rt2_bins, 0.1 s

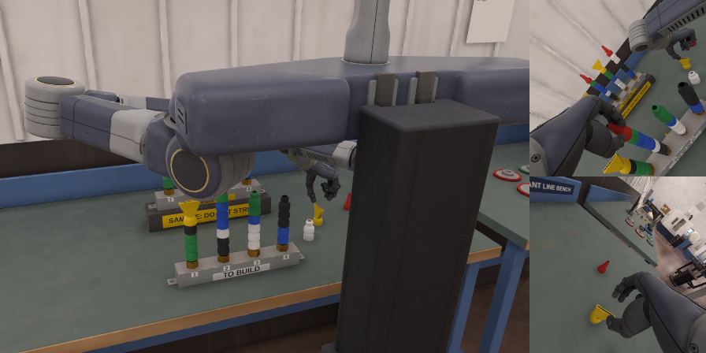R 579 -250 942, 1 -5 -100, 3 -100 5, 33, tips 15 23 124, 24 70 125, 6 70 125, -10 40 66, -21 39 59. L 422 96 1108, 19 9 -98, -95 27 -16, 11, tips 12 -34 123, 24 -57 125, 7 -62 125, -10 -43 56, -22 -42 51. Base. Camera -546 363 1555, 86 -33 -40, -35 -94 2

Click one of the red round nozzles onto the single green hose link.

0 128 128 128 128 128 128 168 128 128 128 128 128 128 128 128 128 128 128 128 128 128 128 128 127 131 128 128 128 255 127 130 129 128 127 128 128 127 128 128 128 128 128 128 128 128 128 128
